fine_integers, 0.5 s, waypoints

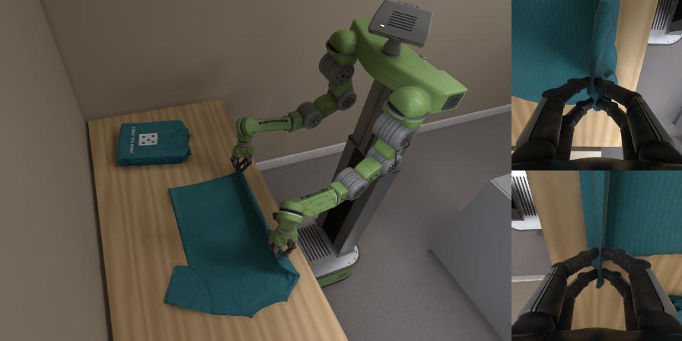R 479 -199 885, 5 0 -100, 100 -1 5, 0, tips 19 -3 147, 18 13 147, -18 12 147, -18 -3 145. L 506 303 946, -1 0 -100, -100 0 1, 0, tips 19 2 147, 18 -14 147, -18 -6 148, -18 6 145. Base. Camera 925 829 2100, -31 -60 -74, -92 37 8
47867,-19851,88531,22060,21922,577,31,1858,-301,14717,1842,1330,14720,-1842,1180,14749,-1842,-282,14488,50603,30293,94636,22109,-22218,-59,0,1857,204,14655,1842,-1361,14705,-1842,-640,14838,-1842,609,14520,0,0,0

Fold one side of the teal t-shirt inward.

50398,-19907,87334,21844,21697,977,0,1857,2451,12984,1842,-2610,12319,-1842,-2618,12315,-1842,3008,12181,55807,30357,91895,22595,-22695,914,0,1842,-2440,12930,1842,2517,12317,-1842,3322,11989,-1842,-2739,12341,-11,-13,-1
